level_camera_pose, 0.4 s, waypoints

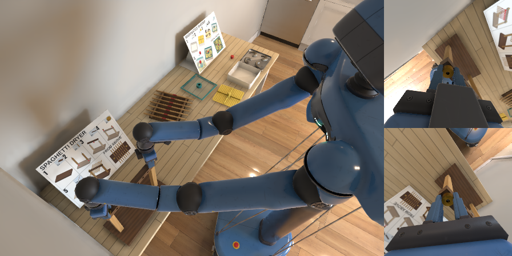R -153 946 504, 0 100 0, 46 0 -89, 27. L -293 945 286, 0 100 0, -18 0 98, 27. Base. Camera 1234, 3 81 59, 100 -4 0
R462736376500600500546500411027 L427736321500600500482500598027 B500500500

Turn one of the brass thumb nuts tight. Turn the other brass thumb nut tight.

R462736376500600500460500408000 L427736322500600500566500575000
